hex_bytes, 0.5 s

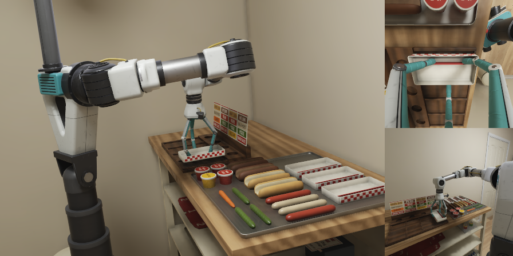R -21 447 1488, -2 100 7, -97 -4 25, 83, tips 0 -47 200, 41 23 200, -44 25 200. Base. Camera 504, -2 23 97, 100 10 0

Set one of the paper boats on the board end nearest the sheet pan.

8007FB8E27F98057FF8AF80080A80180180B80080C800803800800800
